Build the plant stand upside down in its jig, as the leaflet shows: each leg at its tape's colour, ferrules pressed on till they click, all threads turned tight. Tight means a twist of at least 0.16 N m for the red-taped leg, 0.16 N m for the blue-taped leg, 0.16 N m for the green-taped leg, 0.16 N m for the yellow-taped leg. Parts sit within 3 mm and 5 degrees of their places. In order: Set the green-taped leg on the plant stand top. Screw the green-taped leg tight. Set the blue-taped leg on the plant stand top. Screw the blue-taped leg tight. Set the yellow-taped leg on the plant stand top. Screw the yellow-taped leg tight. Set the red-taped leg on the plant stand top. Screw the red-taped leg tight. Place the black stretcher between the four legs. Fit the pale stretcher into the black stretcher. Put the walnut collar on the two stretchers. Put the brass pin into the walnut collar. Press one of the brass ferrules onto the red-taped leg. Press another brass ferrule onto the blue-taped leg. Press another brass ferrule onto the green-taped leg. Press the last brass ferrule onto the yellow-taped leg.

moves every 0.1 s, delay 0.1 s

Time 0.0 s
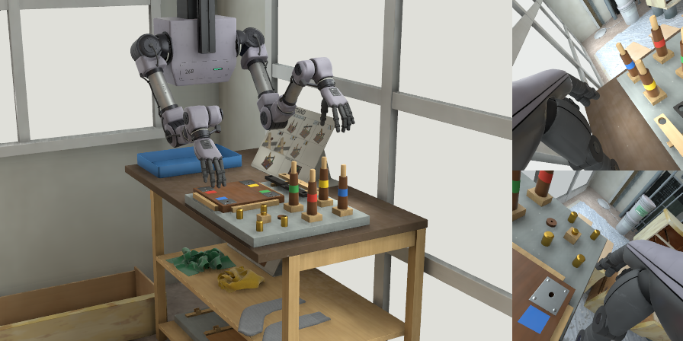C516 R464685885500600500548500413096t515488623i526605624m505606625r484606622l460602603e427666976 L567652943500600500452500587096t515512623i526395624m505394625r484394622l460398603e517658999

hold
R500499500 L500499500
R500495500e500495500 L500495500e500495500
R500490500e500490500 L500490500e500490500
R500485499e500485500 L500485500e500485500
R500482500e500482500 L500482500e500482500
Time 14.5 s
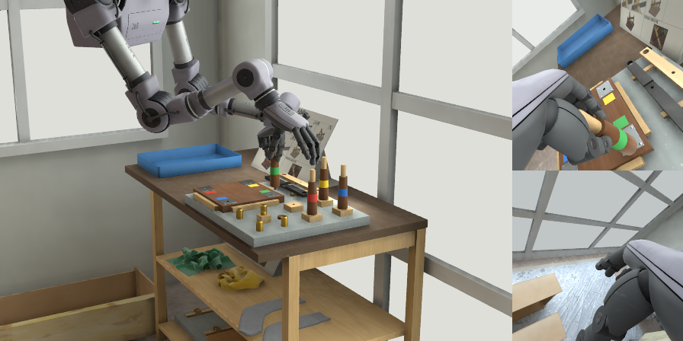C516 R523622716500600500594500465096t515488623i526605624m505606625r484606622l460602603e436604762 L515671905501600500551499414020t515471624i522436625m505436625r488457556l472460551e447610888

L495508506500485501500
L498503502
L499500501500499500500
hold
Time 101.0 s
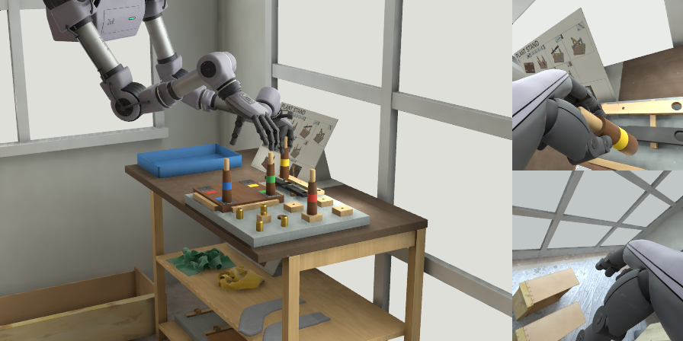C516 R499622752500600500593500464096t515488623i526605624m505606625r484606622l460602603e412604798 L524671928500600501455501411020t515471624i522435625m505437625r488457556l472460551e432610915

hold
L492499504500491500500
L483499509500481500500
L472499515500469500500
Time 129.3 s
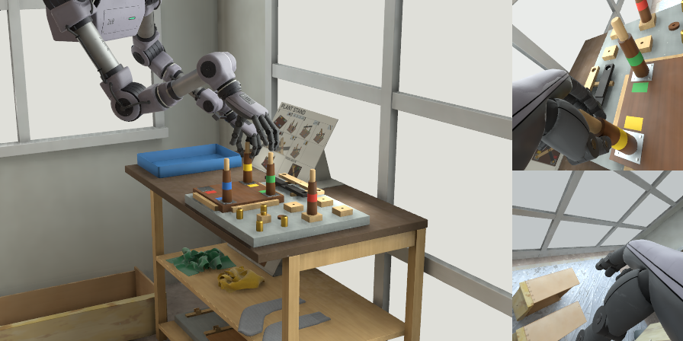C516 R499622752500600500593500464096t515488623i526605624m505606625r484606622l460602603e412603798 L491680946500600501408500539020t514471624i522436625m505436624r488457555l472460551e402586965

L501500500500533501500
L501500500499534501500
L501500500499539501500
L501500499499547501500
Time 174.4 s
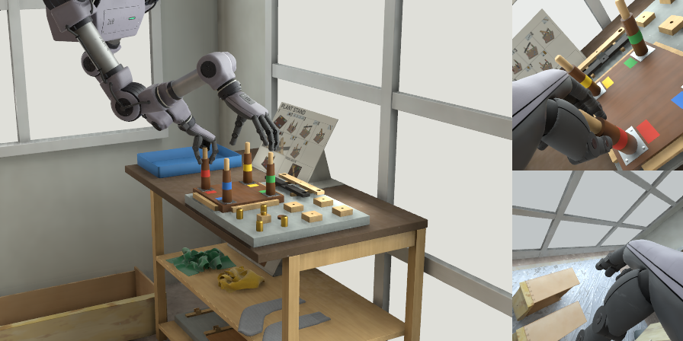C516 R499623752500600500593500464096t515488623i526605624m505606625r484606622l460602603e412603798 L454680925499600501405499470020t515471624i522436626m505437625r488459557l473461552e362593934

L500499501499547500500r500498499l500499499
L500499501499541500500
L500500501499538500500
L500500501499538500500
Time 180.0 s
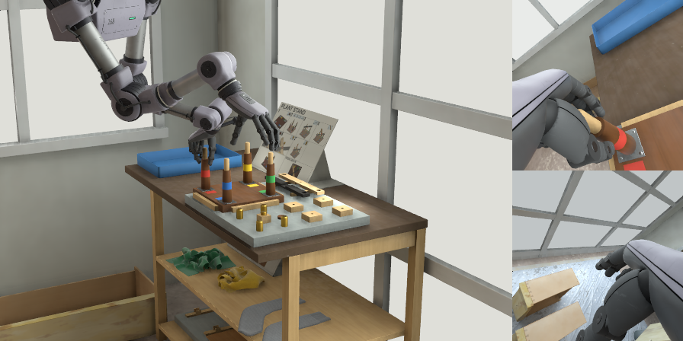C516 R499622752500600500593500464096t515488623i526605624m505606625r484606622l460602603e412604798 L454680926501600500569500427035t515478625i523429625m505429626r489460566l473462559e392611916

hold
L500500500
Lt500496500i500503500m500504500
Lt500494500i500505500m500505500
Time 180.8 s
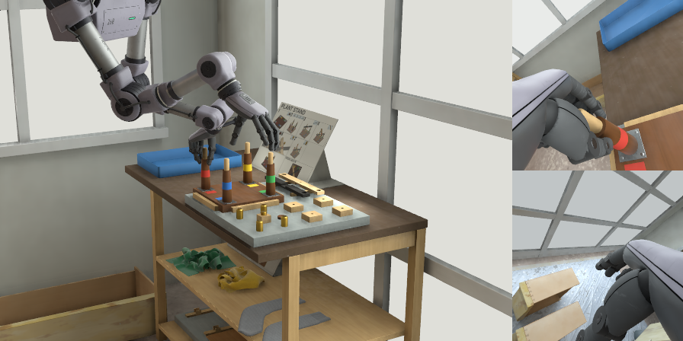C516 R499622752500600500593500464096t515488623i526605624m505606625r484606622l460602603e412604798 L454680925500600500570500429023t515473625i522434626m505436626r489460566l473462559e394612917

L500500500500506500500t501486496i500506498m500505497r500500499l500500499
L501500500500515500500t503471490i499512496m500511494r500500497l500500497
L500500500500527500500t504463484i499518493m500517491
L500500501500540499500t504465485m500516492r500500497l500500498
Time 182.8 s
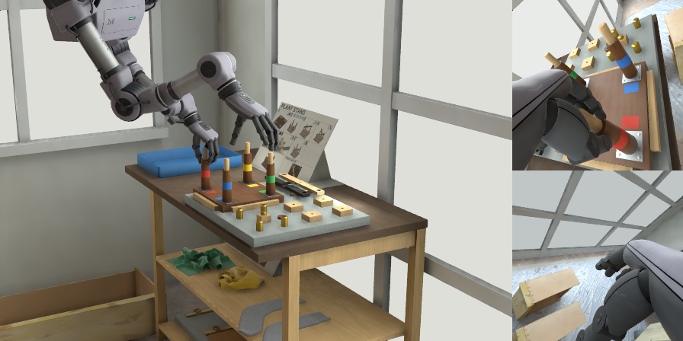C516 R499622752500600500593500464096t515488623i526605624m505606625r484606622l460602603e412603798 L454680926500600500416500554019t515471624i522435625m505437625r488458556l472461551e372583956

L500500500500542501500
L500500499499545501500
L500499499499542501500
L500499499499536501500
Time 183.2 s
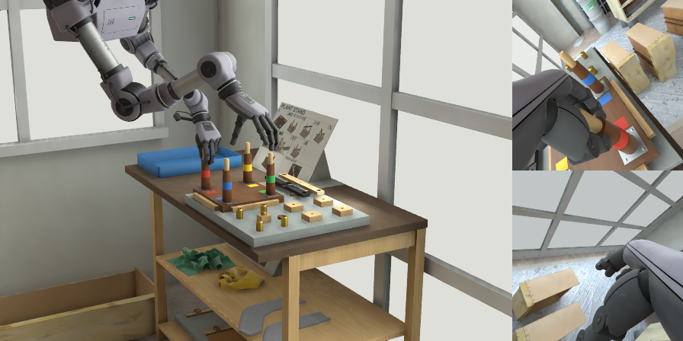C516 R499623752500600500593500464096t515488623i526605624m505606625r484606622l460602603e412603798 L454680926501600500462500593019t515471624i522435625m505437625r488458556l472461551e389577970

L500499499500532501500
L500499500500531501500
L500499500500530501500
L500499500500530501500
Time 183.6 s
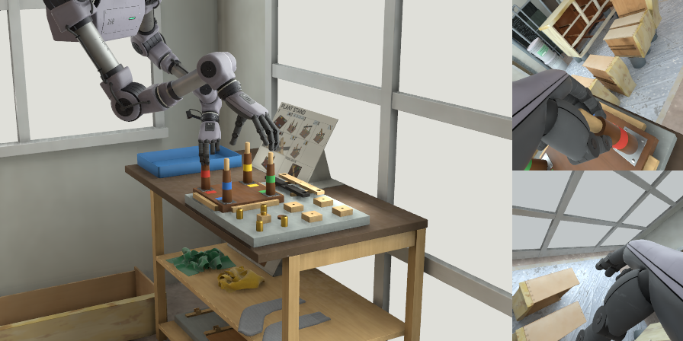C516 R499622752500600500593500464096t515488623i526605624m505606625r484606622l460602603e412604798 L454680926501600500508500600019t515471624i522435625m505437625r488458556l472461551e400579971

L500499500500531501500
L499500500500531501500
L499500500501531501500
L499499500501531501500
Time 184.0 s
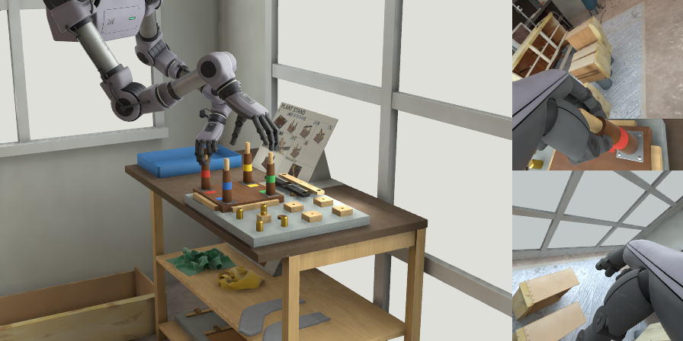C516 R499622752500600500593500464096t515488623i526605624m505606625r484606622l460602603e412604798 L454680926501600499551500586019t516471624i522435625m505438625r488458556l472461551e404587965

L499500500501531501500
L499500501501531501500t500465485m500515493r500499500l500499500
L499500501501531501500
L498500501501531501500
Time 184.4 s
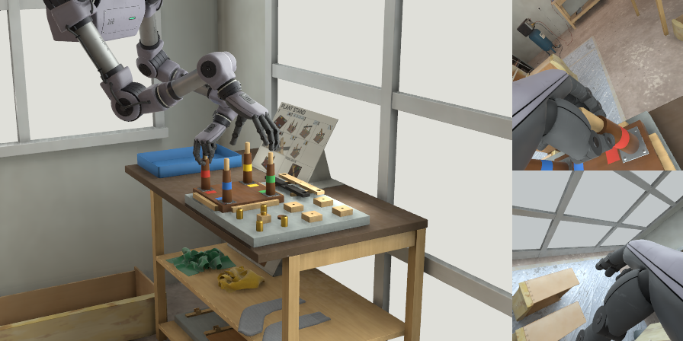C516 R499622752500600500593500464096t515488623i526605624m505606625r484606622l460602603e412604798 L454680925500600499583500555019t519470624i522435625m505439625r488457556l472460551e407596955

L498500501501525501500t497466485i499519494
L499500501500489500500
Lt492466485i498520493m500512494
hold
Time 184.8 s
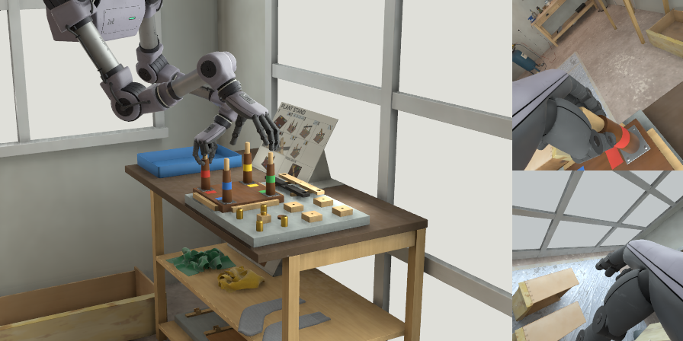C516 R499622752500600500593500464096t515488623i526605624m505606625r484606622l460602603e412603798 L455680925501600498587500549019t519470624i522434625m505438625r488457556l472460551e407600949

Lt496467485m500516492
hold
L499500500t497482494i499510497m500508496
L499499500t500499500i500500501m500500501
L499495500t500501500i500499500m500499500
L500489500
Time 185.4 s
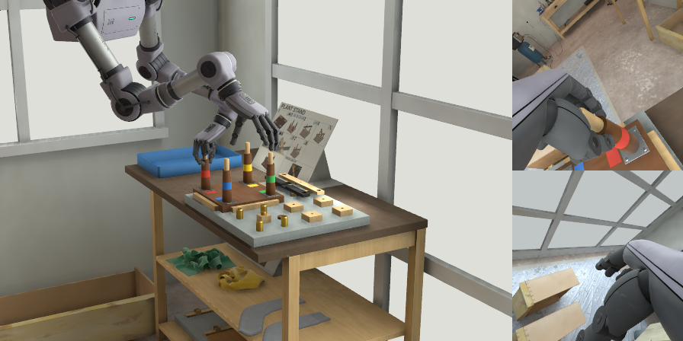C516 R499622752500600500593500464096t515488623i526605624m505606625r484606622l460602603e412604798 L454680925500600499587500550022t519472625i522433626m505437626r488457556l472460551e407598952

L500480501t500499499i500499499m500499499
L500471500t500500499m500499500
L501466500t499504500i500495500m500494500r500501502l500501501
L501465500t498508500i501492500m500491500r500501505l500501504
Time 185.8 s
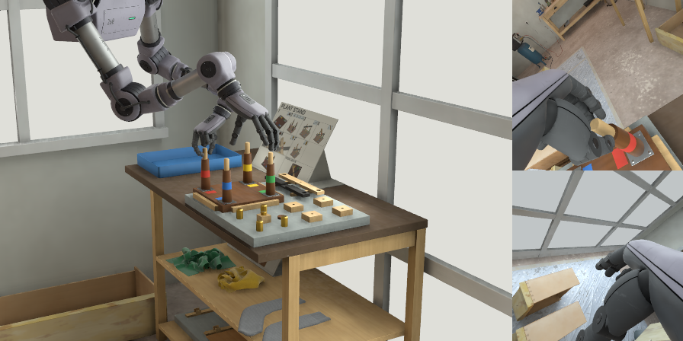C516 R499622752500600500593500464096t515488623i526605624m505606625r484606622l460602603e412604798 L454672925501600499587500550022t519472624i522433625m505436625r488457556l472460551e407593958

L503469501t498509500i501491500m500489500r500501505l501502505
L506480503t498507500m500493500r500501505l501502506
L506490503i500499500r500501505l500501504
L503496502r500501504l500500503
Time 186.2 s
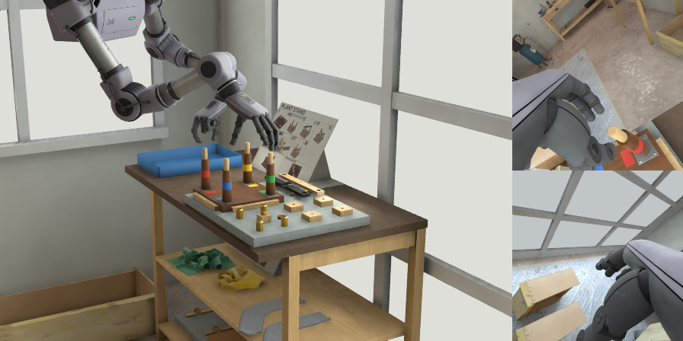C516 R499622752500600500593500464096t515488623i526605624m505606625r484606622l460602603e412604798 L456659926501600499587500550043t516482624i523423625m505425625r488459562l473462557e412582969

L501499500t499500500r500501503
hold
hold
B502502500
B509508500
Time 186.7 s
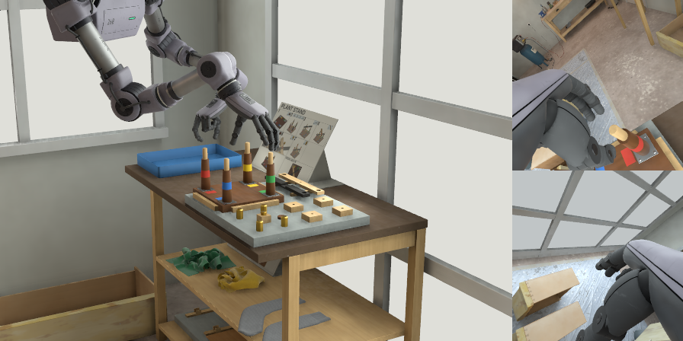C516 R499622752500600500593500464096t515488623i526605624m505606625r484606622l460602603e412604798 L456658926500600499587500550043t515482624i523424625m505424625r489460566l473462559e414581970

B519516500
B529524500
B537531500
B543536500
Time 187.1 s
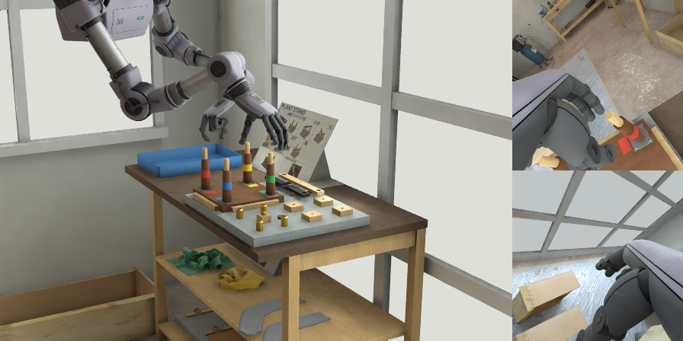C516 R507623755500600500593500464096t515488623i526605624m505606625r484606622l460602603e421604801 L465659929500600499587500550043t515482624i523424625m505424625r489460566l473462559e422581973

B548540500
B549541500
B549542500
B547540500
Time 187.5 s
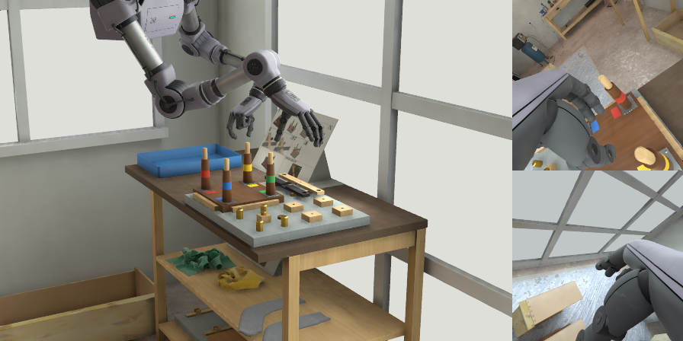C516 R531622763500600500593500464096t515488623i526605624m505606625r484606622l460602603e445604809 L489658937501600499587500550043t515482624i523424625m505424625r489460566l473462559e446581982

B542535500
B537530500
B529524500
B518515500
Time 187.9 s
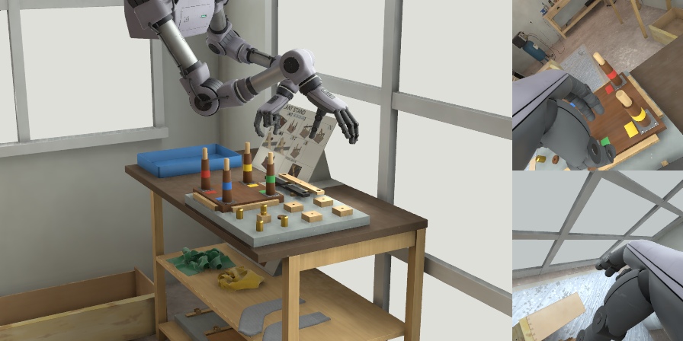C516 R555622771500600500593500464096t515488623i526605624m505606625r484606622l460602603e468604817 L512658945500600499587500550043t515482624i523424625m505424625r489460566l473462559e469581990

B508507500
hold
hold
hold
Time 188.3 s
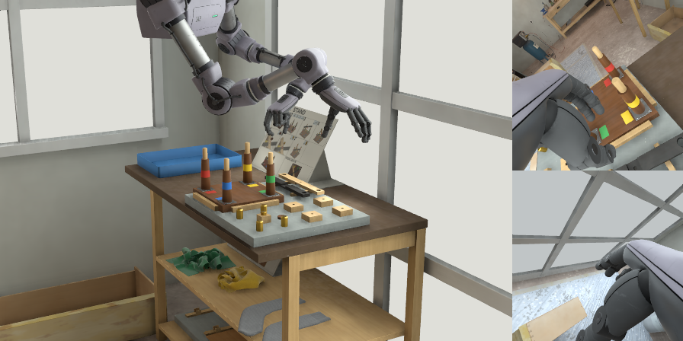C516 R561622773500600500593500464096t515488623i526605624m505606625r484606622l460602603e474603819 L518658947500600499587500550043t515482624i523424625m505424625r489460566l473462559e476581992

hold
hold
L501509501
L503520501
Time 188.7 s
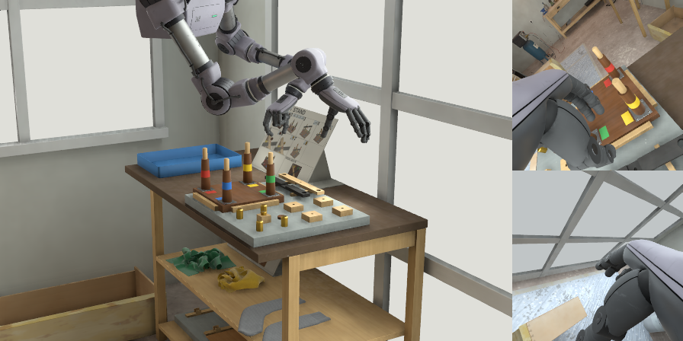C516 R560622773500600500593500464096t515488623i526605624m505606625r484606622l460602603e474604819 L518659948500600499587500550043t515482624i523424625m505424625r489460566l473462559e475581992

L504532501
L506542502
L506550502501500500500
L506552502
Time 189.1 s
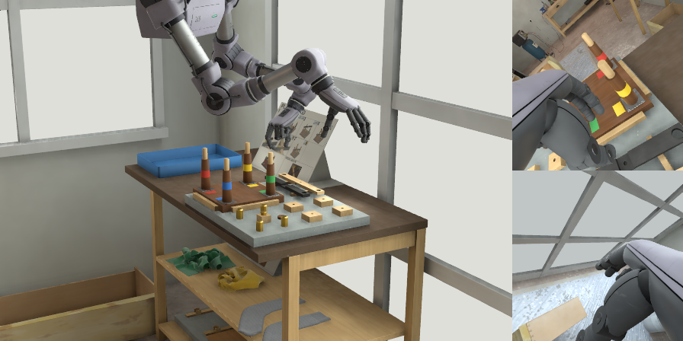C516 R560622773500600500593500464096t515488623i526605624m505606625r484606622l460602603e474604819 L520671948500600498587501550043t515482624i523424625m505424625r489460566l473462559e473593980

L505551502502501500500
L504546502
L503536501
L502526501
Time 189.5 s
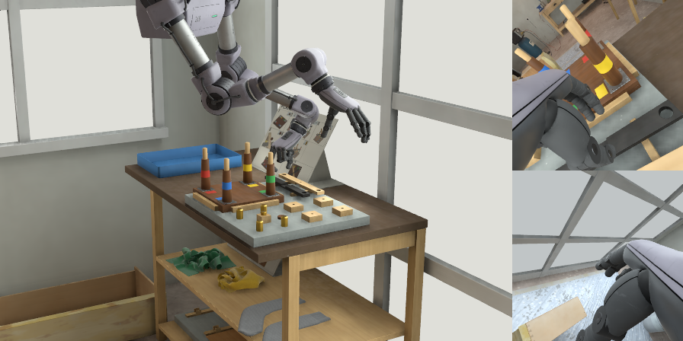C516 R560622773500600500593500464096t515488623i526605624m505606625r484606622l460602603e474604819 L522694949499600499587501549043t515482624i523424625m505424625r489460566l473462559e477605962

L501513500
hold
hold
hold
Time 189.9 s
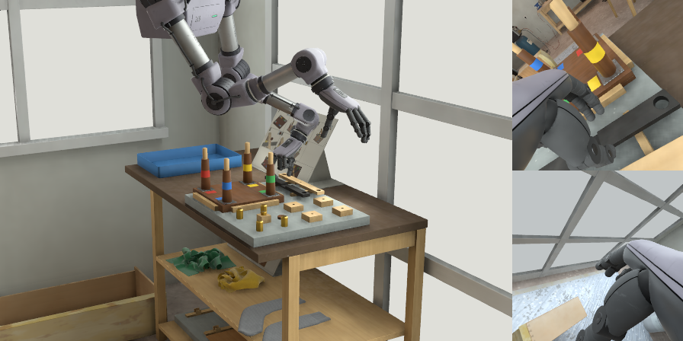C516 R560622773500600500593500464096t515488623i526605624m505606625r484606622l460602603e474604819 L523699949500600500587500549043t515482624i523424625m505424625r489460566l473462559e480607957

L499509501
L500517501500501500500
L500518500
L501514500
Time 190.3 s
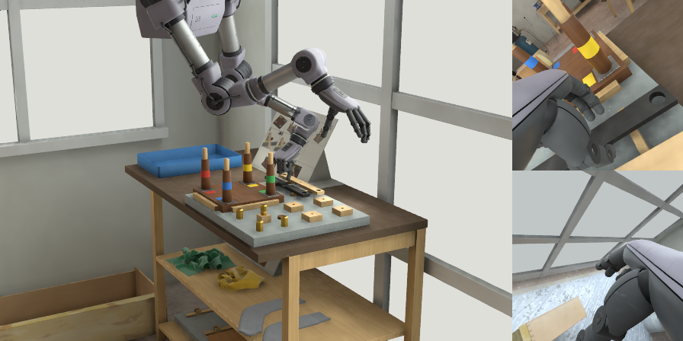C516 R560622773500600500593500464096t515488623i526605624m505606625r484606622l460602603e474604819 L522704949500600500588500548043t515482624i523424625m505424625r489460566l473462559e482608955

L500508500
L500503499
hold
hold
Lt500499500i500501500m500502500
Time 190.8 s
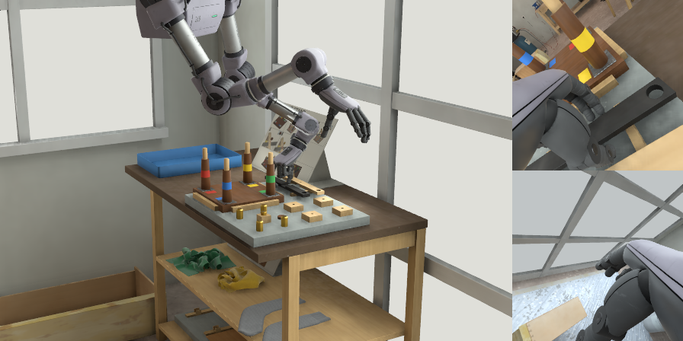C516 R560622773500600500593500464096t515488623i526605624m505606625r484606622l460602603e474604819 L522707949500600500588500548043t515482624i523424625m505424625r489460566l473462559e484609952

Lt500496500i500505500m500505500
Lm500505500
Lt500496500i500505500m500505500
Lt500497500i500505500m500505500
Lt500497500i500504500m500505500
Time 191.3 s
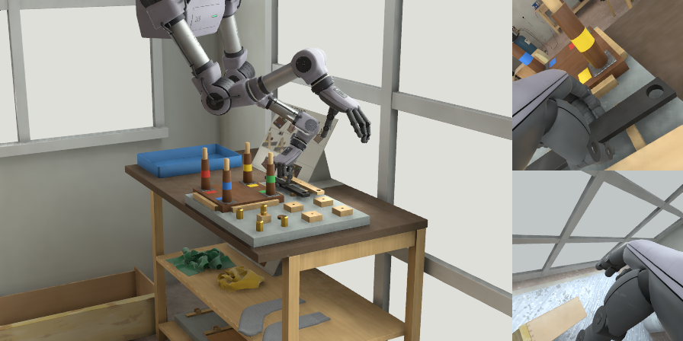C516 R560622773500600500593500464096t515488623i526605624m505606625r484606622l460602603e474604819 L522707949500600500588500548035t515479624i523428625m505429625r489460566l473462559e484609952

Lt500497500i500505500m500505500
Lt500497500i500505500m500501500
Lt500501500i500505500
Lt500494499i500502499m500504498
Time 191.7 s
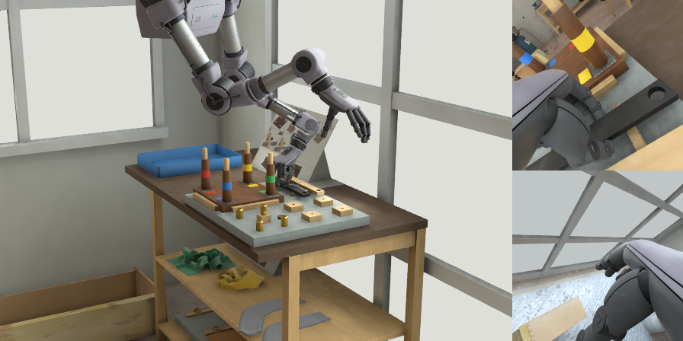C516 R560622773500600500593500464096t515488623i526605624m505606625r484606622l460602603e474604819 L522707949500600500588500548028t515477624i522434626m505434626r489460566l473462559e484609952

Lt501483496i500507498m500509497r500500497l500500498
Lt503472491i499511496m500513495
L500498500t503472491i499513496m500513495r500500497l500500497
L500490500500499500500t503472491i499514496m500514495r500500497
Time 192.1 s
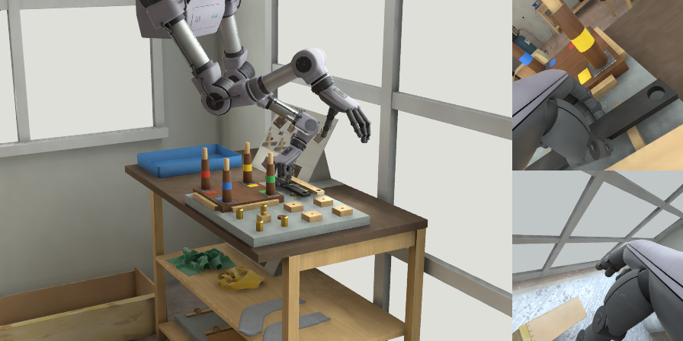C516 R560622773500600500593500464096t515488623i526605624m505606625r484606622l460602603e474604819 L522707949500600500588500548025t515474624i522435625m505435625r489460563l473462557e484609952

L500479501500498500500l500500498
L500467501500494500500m500514494r500500497l500500498
L500457500500491499500r500500497l500500498
L500451500499488499500
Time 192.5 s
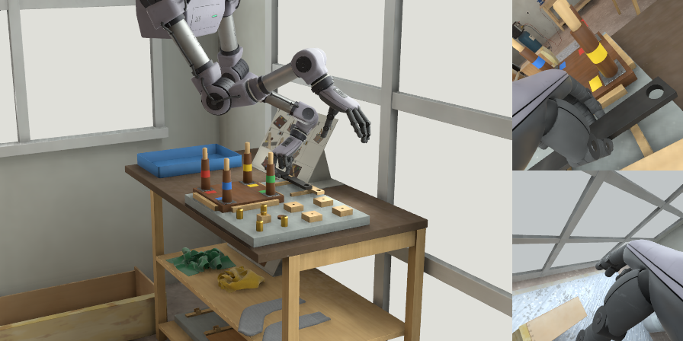C516 R560622773500600500593500464096t515488623i526605624m505606625r484606622l460602603e474604819 L523696949500600501585499553024t515474624i522435625m505435625r489460560l473462555e479606959

L498450500499487500500i499514495m500514494r500499497l500499498
L493450497499487500500
L485451491499487500500
L475459485498487500500r500498499l500499498
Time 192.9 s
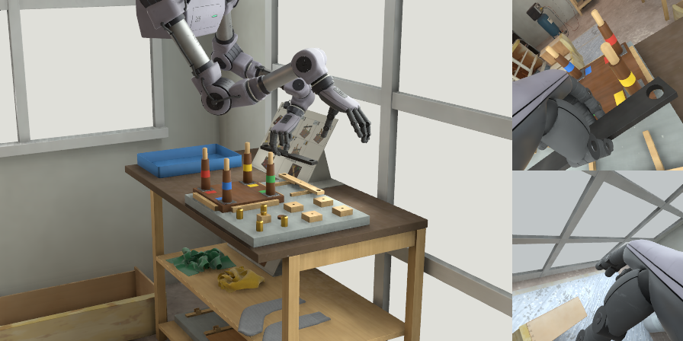C516 R560622773500600500593500464096t515488623i526605624m505606625r484606622l460602603e474604819 L521675948502600501574498568024t515475624i522436625m505435625r488459557l473461553e472593980

L468466480498487500500
L461474476498487501500
L457480473498486500500
L456486473498486500500
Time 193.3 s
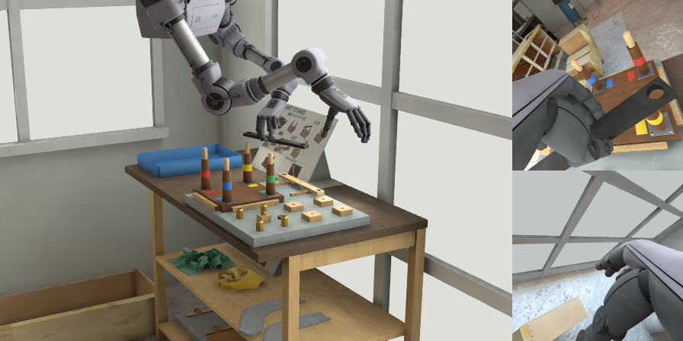C516 R560622773500600500593500464096t515488623i526605624m505606625r484606622l460602603e474603819 L506661940502600501560498580024t515475624i522436625m505435625r488457556l472460551e467574996

L455488473499487500500
L455490472499487500500
L456493473498488500500
L459501475499488499500
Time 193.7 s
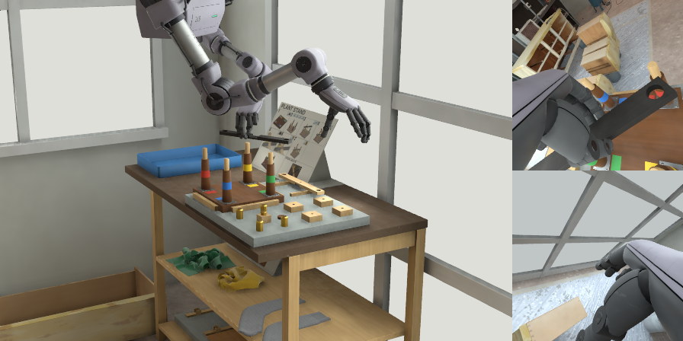C516 R560622773500600500593500464096t515488623i526605624m505606625r484606622l460602603e474604819 L490657929502600500545499589024t515475624i522436625m505435625r488457556l472460551e449569996

L464509478500489499500
L475516484500491500500
L488519493500494500500
L497513498500497500500
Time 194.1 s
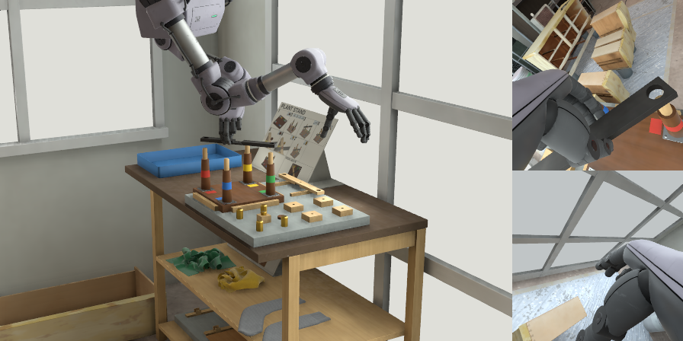C516 R560622773500600500593500464096t515488623i526605624m505606625r484606622l460602603e474604819 L474661920503600499529500596024t515475624i522436625m505435625r488457556l472460551e420575975

hold
hold
hold
L500501500
L499502500500500498500
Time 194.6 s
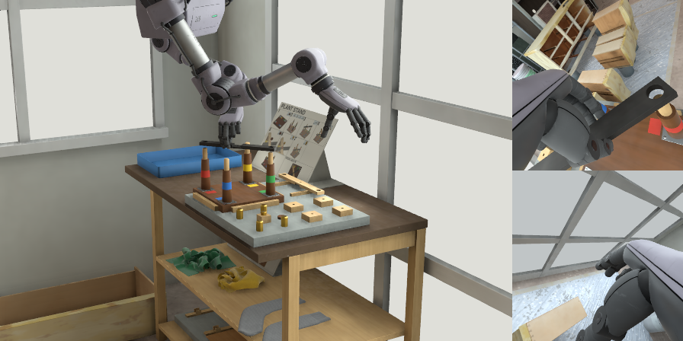C516 R560622773500600500593500464096t515488623i526605624m505606625r484606622l460602603e474604819 L474663920503600499528500596024t515475624i522436625m505435625r488457556l472460551e418576971

L499504500
L499504499
L501504499
L500505500
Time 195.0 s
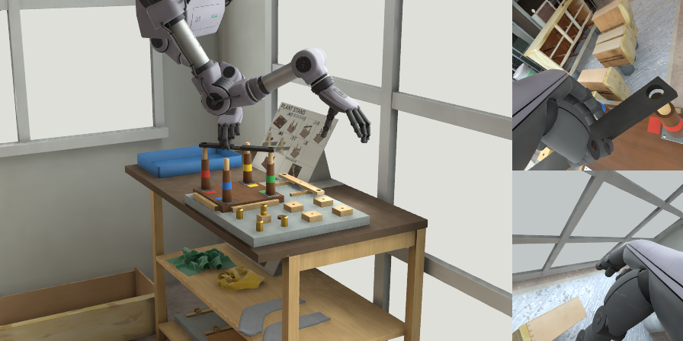C516 R560622773500600500593500464096t515488623i526605624m505606625r484606622l460602603e474604819 L474665919504600499528499596024t515475624i522436625m505435625r488457556l472460551e417577969

L500506501
L500506500
L500505499
L500505500
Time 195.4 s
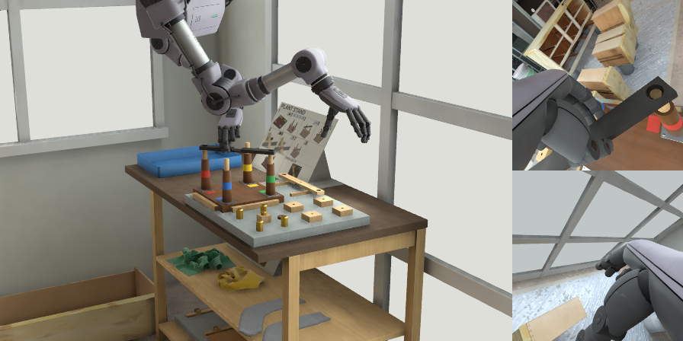C516 R560622773500600500593500464096t515488623i526605624m505606625r484606622l460602603e474604819 L474667919504600499528499596024t515475624i522436625m505435625r488457556l472460551e417578968

L500506500
L500506500
L500506500
L500505500
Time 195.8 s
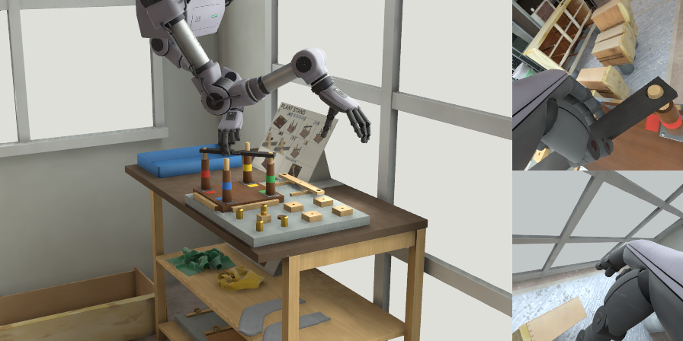C516 R560622773500600500593500464096t515488623i526605624m505606625r484606622l460602603e474604819 L474669919504600499528499596024t515475624i522436625m505435625r488457556l472460551e417579967

L500505500
L500505500
L500506500
L500506500
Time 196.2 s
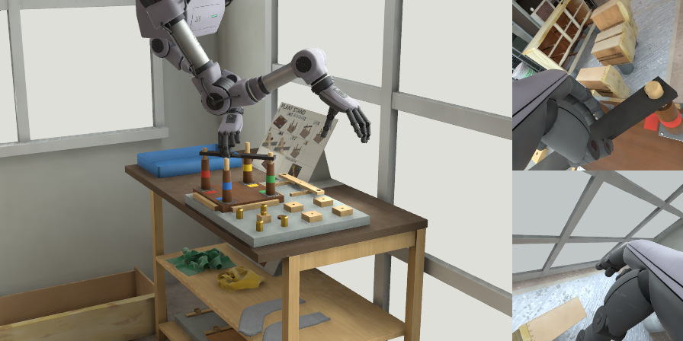C516 R560622773500600500593500464096t515488623i526605624m505606625r484606622l460602603e474604819 L474672919504600499528499596024t515475624i522436625m505435625r488457556l472460551e418581966

L500506500
L500505500
L500505500
L500506500
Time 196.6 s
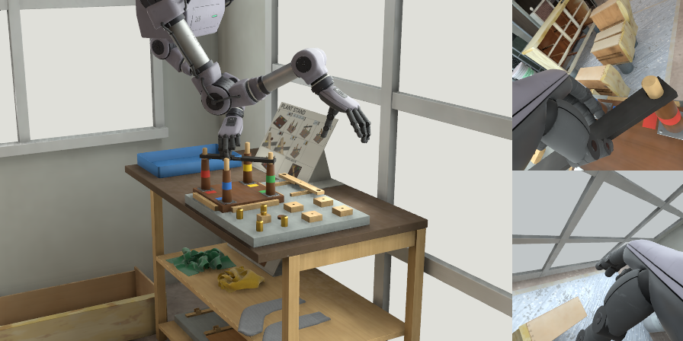C516 R560622773500600500593500464096t515488623i526605624m505606625r484606622l460602603e474604819 L474674919505600499528499596024t515475624i522436625m505435625r488457556l472460551e418582964

L500504500
L500502500
L500500500
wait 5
L499501500t502482495i499508498m500508497
Lt500497500i500501500m500502500
Lt500501500i500499500m500499500
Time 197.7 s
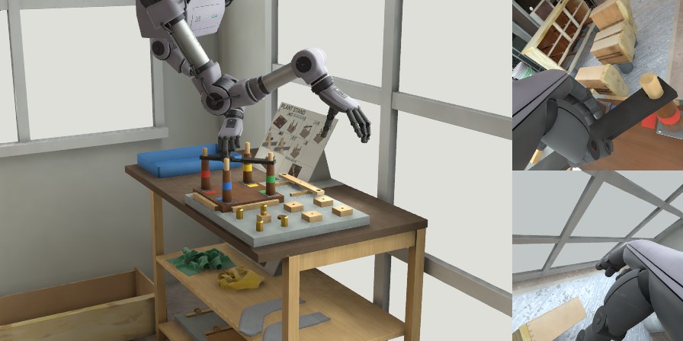C516 R560622773500600500593500464096t515488623i526605624m505606625r484606622l460602603e474604819 L474676919505600499528499596026t515476625i522435625m505435626r488457556l472460551e418583964

L500500500
L500498501t500500499i500499500m500499500
L500495500i500499500m500499500
L500487500500499500500t500503500i500496500m500496500
L503480500500497500500t501507500i501492500m500492499r500502504l500501503
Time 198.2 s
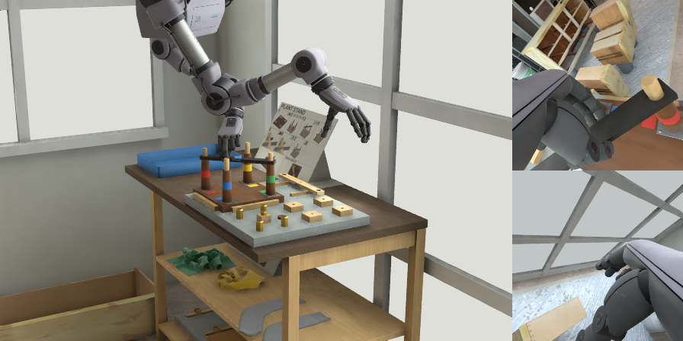C516 R560622773500600500593500464096t515488623i526605624m505606625r484606622l460602603e474604819 L474674919505600499527499596029t515478624i522433625m505433626r488457556l472460551e418582964

L519479502500492500500i501492500m500492500r500503506l501502505
L536482504500486500500t500503500r500503507l501502506
L548487505500482500500r500501506l500501505
L552493505499481500500t500499500
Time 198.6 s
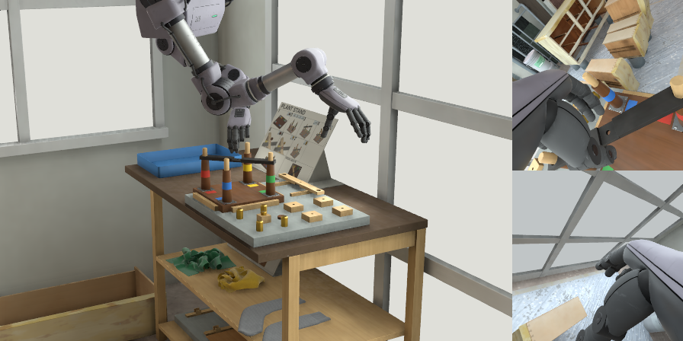C516 R560622773500600500593500464096t515488623i526605624m505606625r484606622l460602603e474604819 L481667920505600500516499599044t515484624i523425625m505425625r489460562l473462556e422579972

L555497505499480499500l500500502
L555498506500480499500r500500501
L553499505500481500500
L553499505500481500500
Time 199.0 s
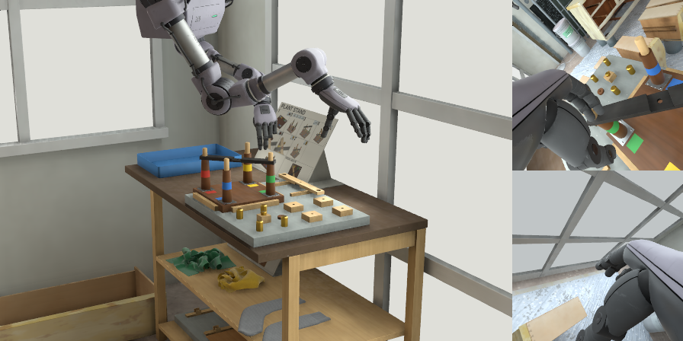C516 R560622773500600500593500464096t515488623i526605624m505606625r484606622l460602603e474604819 L507664923504600501484500599043t515483624i523425625m505425626r489460566l473463559e437582982

L552499505500482499500
L549499505501482499500
L540500504501485499500
L529500503500489499500
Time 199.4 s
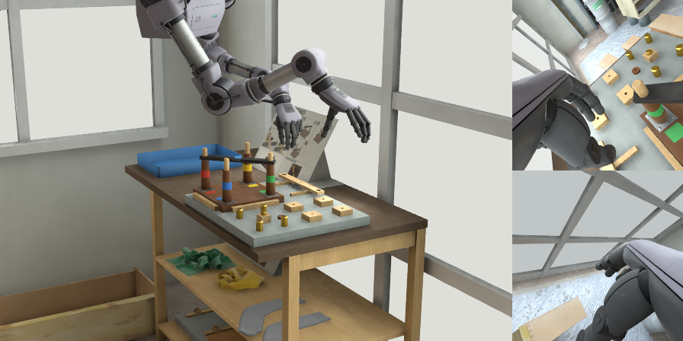C516 R560622773500600500593500464096t515488623i526605624m505606625r484606622l460602603e474604819 L528664925503600502459499591043t515483624i523425625m505425626r489460566l473463559e449588982

L515500501
hold
hold
hold
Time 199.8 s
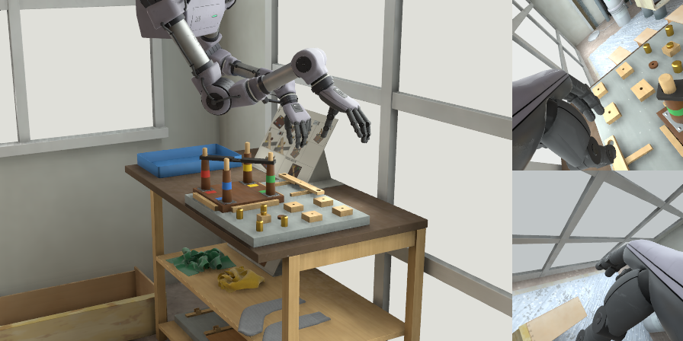C516 R560622773500600500593500464096t515488623i526605624m505606625r484606622l460602603e474604819 L533664926504600502453500588043t515483624i523425625m505425626r489460566l473463559e453590980

hold
B501497506
B504492516
B507485527
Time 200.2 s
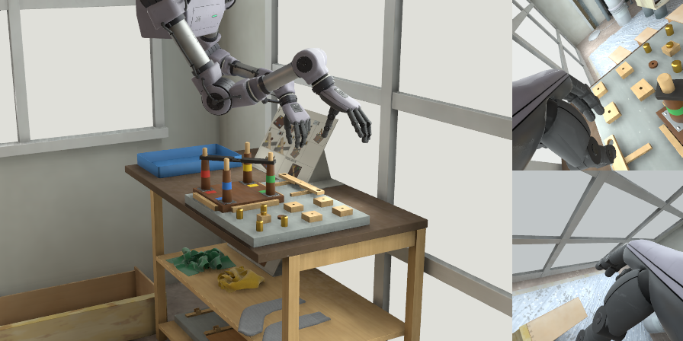C516 R561623774500600500594500465096t515488623i526605624m505606625r484606622l460602603e474604819 L533664926504600502452500588043t515483624i523425625m505425626r489460566l473463559e452590980

B509479538
B511474548
B514470557
B517466566
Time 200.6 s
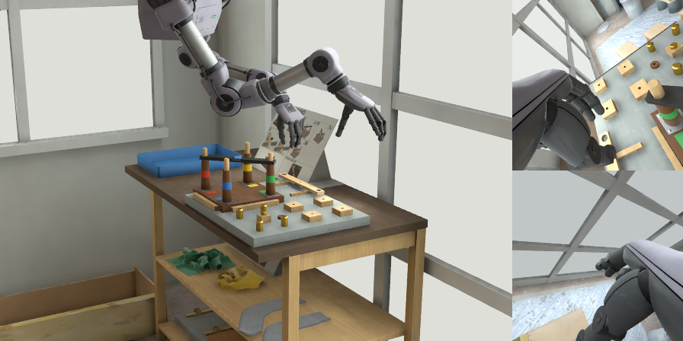C516 R571623778500600500597500475096t515488623i526605624m505606625r484606622l460602603e480603814 L528664926504600503444500583043t515483624i523425625m505425626r489460566l473463559e442590971

B518463571
L500500501 B520460577
B521459579
B521459580
